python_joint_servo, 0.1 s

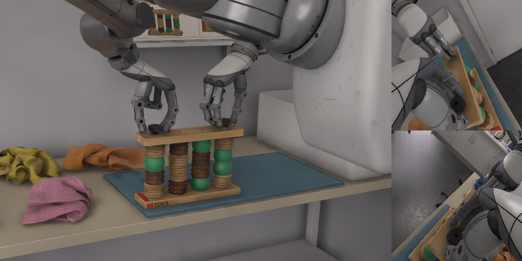R joints 109 41 -136 97 8 29 70, 576 -27 983, 1 -1 -100, -18 98 -1, 34, tips 15 26 134, 26 75 136, 6 76 135, -11 43 71. L joints 91 65 -101 116 110 -30 -28, 577 146 982, 0 1 -100, -13 99 1, 34, tips 14 -26 134, 26 -76 136, 7 -76 135, -11 -45 69. Torso joints 763. Base. Camera -527 631 1288, 86 -45 -25, -46 -89 3
right.servo_j([1.894, 0.714, -2.367, 1.697, 0.147, 0.501, 1.230])
right.gripper.move(0.034)
right.move_thumb(0.015, 0.026, 0.134)
right.move_index(0.026, 0.075, 0.136)
right.move_middle(0.006, 0.076, 0.135)
right.move_ring(-0.011, 0.043, 0.071)
left.servo_j([1.590, 1.126, -1.763, 2.028, 1.921, -0.530, -0.488])
left.gripper.move(0.034)
left.move_thumb(0.014, -0.026, 0.134)
left.move_index(0.026, -0.076, 0.136)
left.move_middle(0.007, -0.076, 0.135)
left.move_ring(-0.011, -0.045, 0.069)
torso.move(0.763)
base.move(0.000, 0.000, 0.000)

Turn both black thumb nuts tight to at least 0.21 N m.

right.servo_j([1.857, 0.679, -2.331, 1.568, 0.037, 0.702, 1.174])
right.move_thumb(0.014, 0.025, 0.134)
right.move_middle(0.006, 0.077, 0.135)
left.servo_j([1.686, 1.138, -1.969, 2.120, 1.534, -0.337, 0.035])
left.gripper.move(0.033)
left.move_thumb(0.015, -0.026, 0.134)
left.move_middle(0.007, -0.075, 0.135)
left.move_ring(-0.011, -0.043, 0.070)
